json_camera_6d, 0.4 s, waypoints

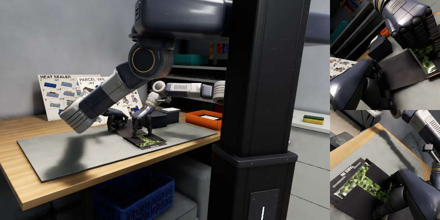R -112 114 1069, -5 98 19, -78 8 -62, 57, tips 16 -3 126, 14 94 127, 6 44 71, -10 40 63, -21 39 57. L -234 96 1156, 14 90 42, -70 39 -60, 26, tips 16 -18 107, 16 -75 108, 6 -43 74, -10 -40 66, -21 -39 60. Base. Camera 363, 4 -98 -20
{"right": {"position": [-0.112, 0.114, 1.069], "rotation": [0.627, 0.183, -0.757, -0.777, 0.078, -0.624], "gripper": 0.057, "thumb": [0.016, -0.003, 0.126], "index": [0.014, 0.094, 0.127], "middle": [0.006, 0.044, 0.071], "ring": [-0.010, 0.040, 0.063], "little": [-0.021, 0.039, 0.057]}, "left": {"position": [-0.234, 0.096, 1.156], "rotation": [0.702, 0.206, -0.681, -0.697, 0.392, -0.600], "gripper": 0.026, "thumb": [0.016, -0.018, 0.107], "index": [0.016, -0.075, 0.108], "middle": [0.006, -0.043, 0.074], "ring": [-0.010, -0.040, 0.066], "little": [-0.021, -0.039, 0.060]}, "base": [0.000, 0.000, 0.000]}

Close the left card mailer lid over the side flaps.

{"right": {"position": [-0.110, 0.121, 1.073], "rotation": [0.628, 0.180, -0.757, -0.777, 0.092, -0.622], "gripper": 0.040, "thumb": [0.015, 0.005, 0.127], "index": [0.015, 0.089, 0.128], "middle": [0.006, 0.044, 0.066], "ring": [-0.010, 0.040, 0.058], "little": [-0.021, 0.040, 0.054]}, "left": {"position": [-0.226, 0.072, 1.148], "rotation": [0.696, 0.298, -0.654, -0.692, 0.521, -0.500], "gripper": 0.023, "thumb": [0.017, -0.021, 0.106], "index": [0.017, -0.075, 0.107], "middle": [0.006, -0.043, 0.074], "ring": [-0.010, -0.040, 0.065], "little": [-0.021, -0.039, 0.060]}, "base": [0.000, 0.000, 0.000]}
